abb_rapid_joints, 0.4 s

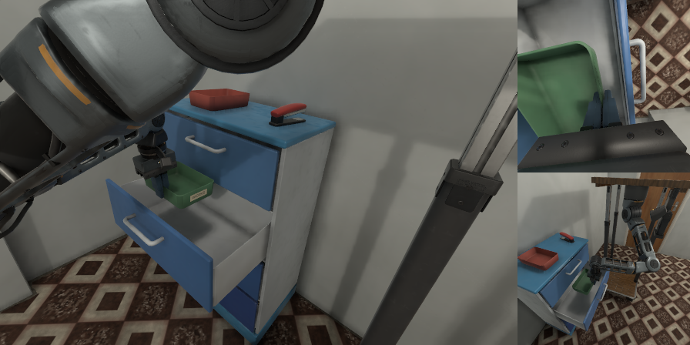R joints -46 55 99 118 123 94 109, 703 -144 723, 0 -9 -100, 1 100 -9, 7. Torso joints 269. Camera 150 164 1102, 51 -73 -45, -79 -61 9
MoveAbsJ [-45.5,55.0,98.8,117.6,123.3,93.7,108.6], vmax, fine, tool0;
g_MoveTo 6.6;
Set_torso [269.3];

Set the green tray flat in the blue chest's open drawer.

MoveAbsJ [-40.4,49.2,103.2,107.1,130.8,86.1,109.8], vmax, fine, tool0;
g_MoveTo 0.2;
